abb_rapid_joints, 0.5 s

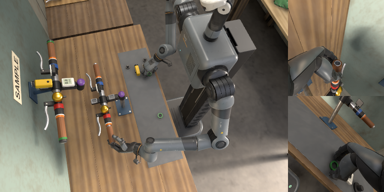R joints -11 73 -73 128 -40 -50 98, 247 -189 873, 0 0 -100, 99 17 0, 44, tips 17 16 123, 26 76 125, 6 77 125, -13 41 66. L joints -7 37 -8 103 92 -28 94, 581 239 1020, 58 -75 31, -50 -4 86, 31, tips 17 -24 124, 26 -72 125, 6 -71 124, -14 -43 56. Torso joints 820. Base. Camera 522 539 2210, -13 -39 -91, -97 25 3
T_ROB_R: MoveAbsJ [-10.7,73.3,-73.1,127.6,-40.1,-49.6,98.4], vmax, fine, tool0;
T_ROB_R: g_MoveTo 44.2;
T_ROB_R: Set_thumb [16.7,16.2,123.1];
T_ROB_R: Set_index [26.2,76.5,124.5];
T_ROB_R: Set_middle [5.6,77.4,124.8];
T_ROB_R: Set_ring [-13.1,40.6,66.3];
T_ROB_L: MoveAbsJ [-7.2,36.6,-8.3,103.1,92.4,-28.4,94.2], vmax, fine, tool0;
T_ROB_L: g_MoveTo 31.1;
T_ROB_L: Set_thumb [17.0,-23.7,123.5];
T_ROB_L: Set_index [25.8,-71.7,125.2];
T_ROB_L: Set_middle [5.6,-70.9,124.5];
T_ROB_L: Set_ring [-13.6,-42.8,56.3];
Set_torso [819.5];
Set_base [0.0,0.0,0.0];

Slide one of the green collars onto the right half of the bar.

T_ROB_R: MoveAbsJ [-10.6,72.5,-73.0,126.4,-40.3,-49.1,98.7], vmax, fine, tool0;
T_ROB_R: g_MoveTo 23.4;
T_ROB_R: Set_thumb [16.7,21.2,123.1];
T_ROB_R: Set_index [26.1,70.3,124.6];
T_ROB_R: Set_middle [5.6,71.0,124.1];
T_ROB_R: Set_ring [-13.3,40.6,66.4];
T_ROB_L: MoveAbsJ [-7.0,36.5,-8.5,103.0,92.2,-28.3,94.3], vmax, fine, tool0;
T_ROB_L: g_MoveTo 45.3;
T_ROB_L: Set_thumb [17.2,-16.0,123.4];
T_ROB_L: Set_index [26.0,-77.6,125.1];
T_ROB_L: Set_middle [5.6,-77.1,124.6];
T_ROB_L: Set_ring [-13.4,-40.8,65.2];
